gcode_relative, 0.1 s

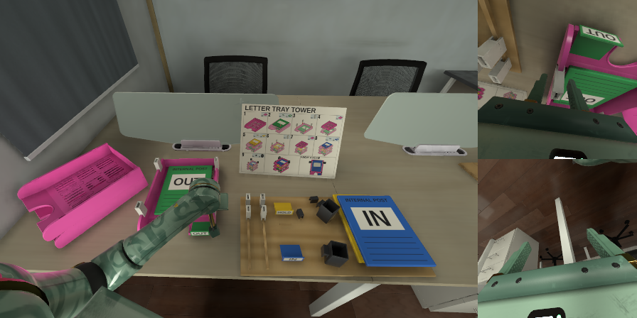R 169 -326 725, 41 0 -91, -2 100 -1, 110. L 450 238 822, 41 17 -90, -37 93 1, 40. Base. Head 20 44. Camera 134 28 1404, 68 25 -69, 34 -94 0

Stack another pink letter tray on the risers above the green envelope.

T2 G91 G1 X-0.3 Y2.3 Z16.2
